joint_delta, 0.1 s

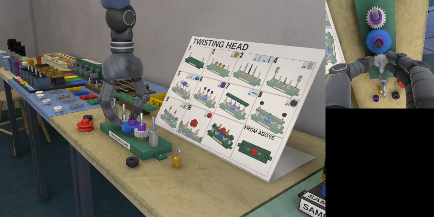R joints 120 12 -114 117 -62 19 16, 601 74 56, 0 0 -100, -100 4 0, 25, tips 0 -23 176, 15 24 178, -15 24 178. Torso joints 466. Base. Camera 316 -657 334, 46 83 -31, 88 -48 0

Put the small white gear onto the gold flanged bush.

R500500500500500500500486t500511497i500493498m500492498 B500500500
